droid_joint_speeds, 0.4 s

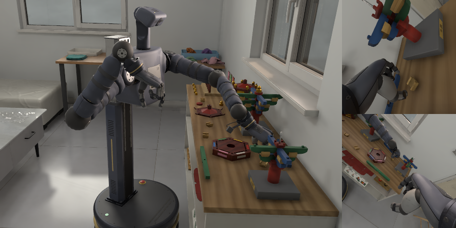R joints 8 70 45 121 102 -108 -3, 340 -401 332, 1 -1 -100, 83 56 0, 29, tips 15 16 125, 15 77 126, 7 43 74, -10 40 66, -22 39 59. L joints 81 -3 -101 51 39 -53 49, 725 -51 68, 27 27 -92, -91 39 -16, 35, tips 15 -12 124, 15 -81 125, 6 -43 74, -10 -40 66, -22 -39 60. Torso joints 620. Base. Camera 884 -1331 694, -42 84 -35, 89 46 3

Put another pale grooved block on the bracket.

[0.00, 0.01, 0.00, 0.00, 0.00, 0.00, 0.00, 0.70, 0.000, 0.000, 0.000, 0.000, 0.000, 0.000, 0.000, 0.000, 0.000, 0.000, 0.000, 0.000, 0.000, 0.000, 0.000, -0.17, -0.22, 0.31, -0.29, -0.36, -0.44, 0.42, 0.63, 0.000, 0.000, 0.000, 0.000, 0.000, 0.000, 0.000, 0.000, 0.000, 0.000, 0.000, 0.000, 0.000, 0.000, 0.000, -0.002, 0.000, 0.000, 0.000]
